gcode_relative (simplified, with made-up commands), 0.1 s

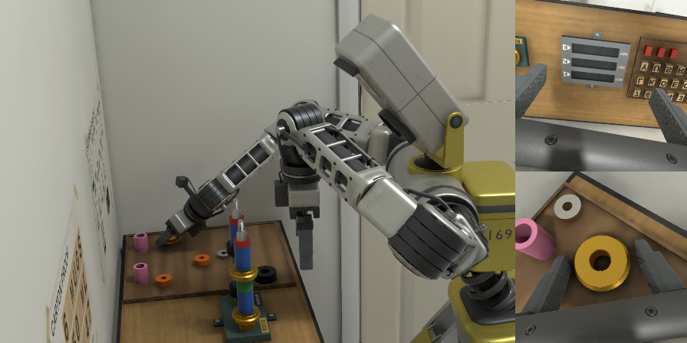R 610 -418 26, 58 -42 -70, -58 -82 0, 70. L 305 245 322, 0 0 -100, 0 100 0, 110. Base. Camera 363 1465 945, 1 -93 -37, -100 1 -5

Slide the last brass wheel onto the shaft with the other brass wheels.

T1 G91 G1 X0.0 Y0.0 Z0.0 A0.0 B0.0 C0.0 S47.2
